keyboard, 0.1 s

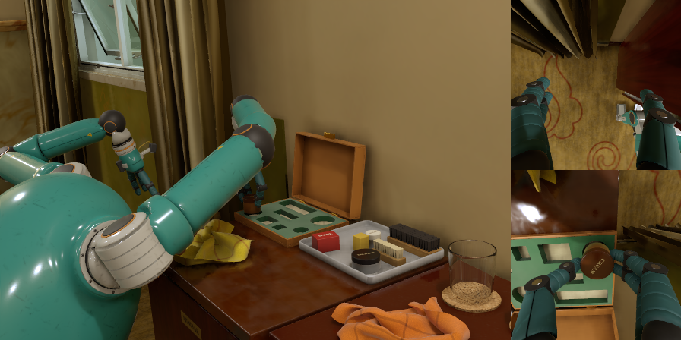R -41 460 1432, 0 100 1, -52 -1 86, 38, tips 0 -28 145, 12 28 146, -12 27 146. L -339 479 1594, 29 94 17, 51 0 -86, 126, tips 0 75 145, 12 -74 147, -12 -74 147. Base. Camera 520, -2 26 97, 100 7 0

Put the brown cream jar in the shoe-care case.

R> f2 x15
